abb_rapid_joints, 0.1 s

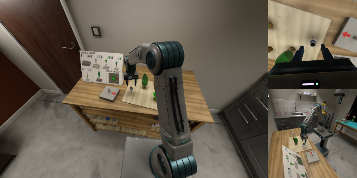R joints -19 34 7 93 -6 53 20, 556 227 951, 0 -1 -100, -16 99 -1, 55. Torso joints 511. Camera 2 157 1520, 66 6 -75, 9 -100 0
MoveAbsJ [-19.4,34.1,7.4,93.1,-5.8,53.5,19.7], vmax, fine, tool0;
g_MoveTo 54.8;
Set_torso [510.8];

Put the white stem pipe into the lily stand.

MoveAbsJ [-19.2,35.0,7.6,93.1,-5.7,52.2,19.2], vmax, fine, tool0;
